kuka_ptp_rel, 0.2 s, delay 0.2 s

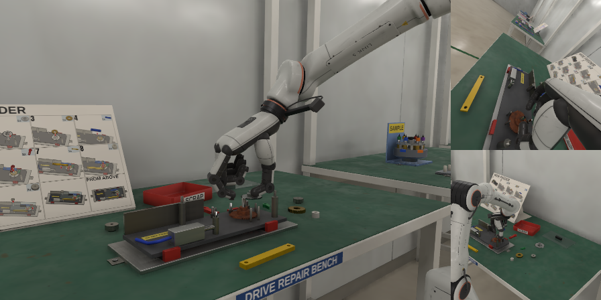R joints -38 12 108 30 51 -93, 426 436 63, 0 0 -100, 1 100 0, 17, tips 25 39 155, 25 94 156, 9 62 106, -14 57 94, -30 55 84. Torso joints 367. Camera -282 726 259, 94 -33 -12, -33 -94 0

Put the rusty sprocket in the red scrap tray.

PTP_REL {A1 0.08, A2 0.48, A3 0.48, A4 1.02, A5 -0.73, A6 -0.92}
